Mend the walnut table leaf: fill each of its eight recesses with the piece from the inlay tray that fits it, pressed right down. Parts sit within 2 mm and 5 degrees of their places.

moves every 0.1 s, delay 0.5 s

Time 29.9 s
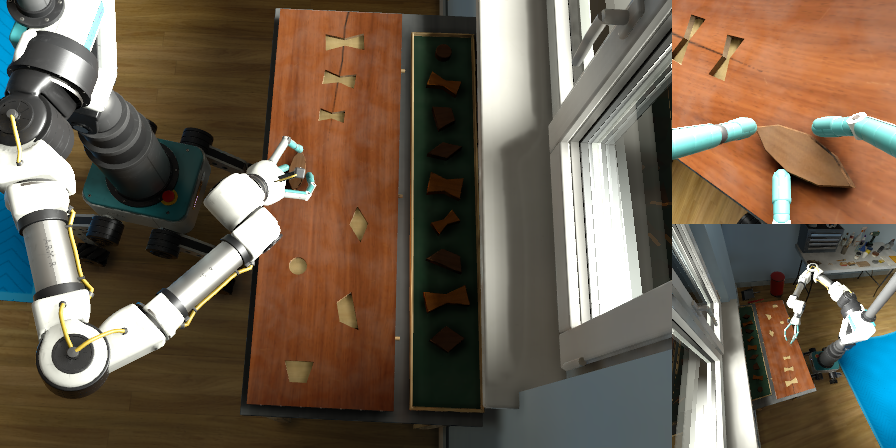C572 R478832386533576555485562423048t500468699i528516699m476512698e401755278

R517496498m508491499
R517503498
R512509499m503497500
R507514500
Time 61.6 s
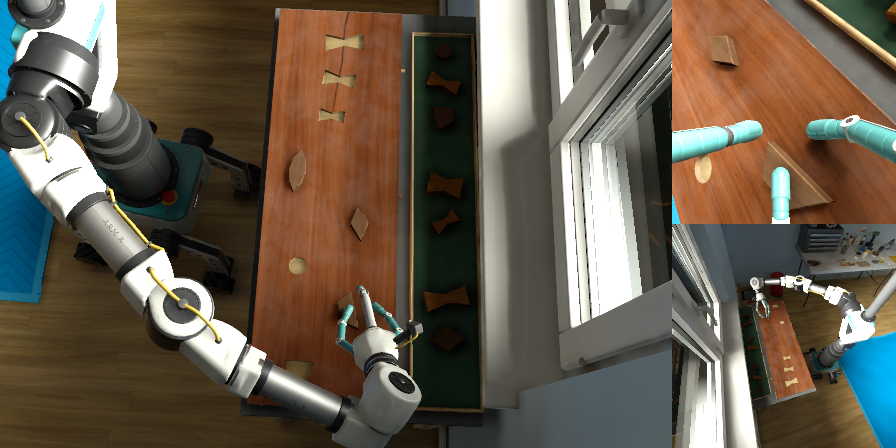C572 R511830313488573567512568428039t500473700i523514700m477511699e435767297

R533494507484500456500m496502501
R535495508477500457500
R536499510470500461500
R536501511466500466500i500500501
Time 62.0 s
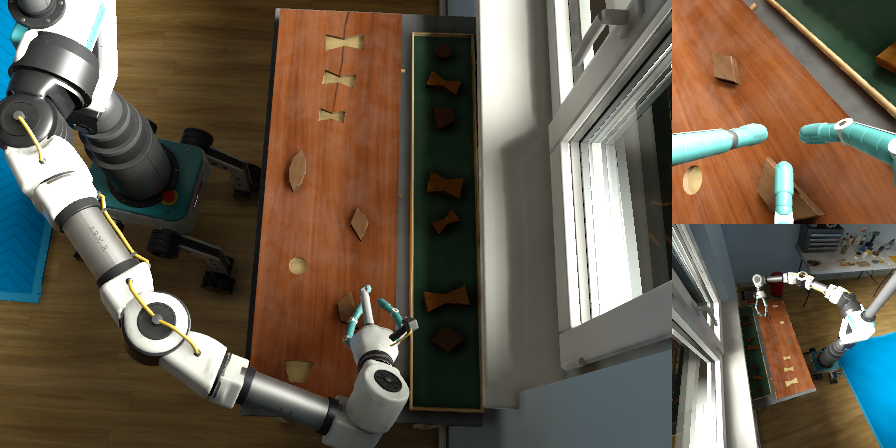C572 R514825313501574568524565428028t500478699i518510698m483510698e427763291

R537503512464499473500
R536506511465500479500e517482506
R531507509472500486500
R523507507480500492500
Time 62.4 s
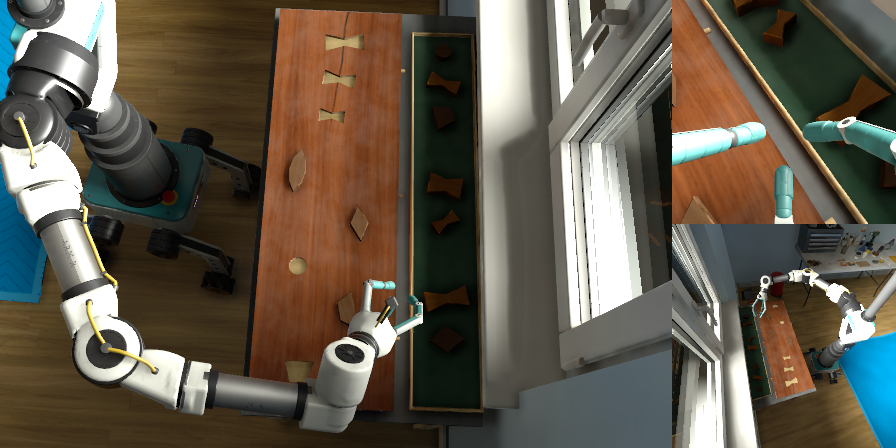C572 R527824314536575556549535420035t500476700i521512699m479512699e411762282

R514505504489500496500
R507503502
hold
R500499501
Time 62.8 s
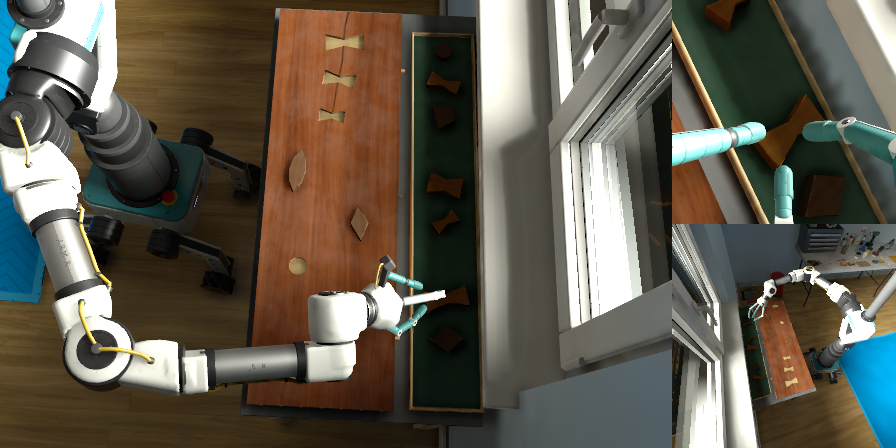C572 R543826315563574522553479418035t500476700i521512700m479512699e409759281

hold
hold
hold
hold
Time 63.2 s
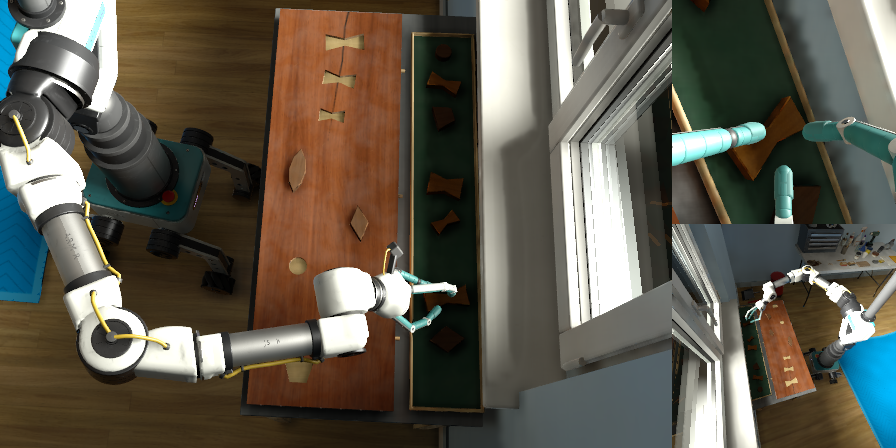C572 R548828315567573513552466421035t500476700i521512700m479512699e415755283

R499498502
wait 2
R501500503
R504504504
R509510505500501500500
R513515505
R513517504
R511517504
R507512503
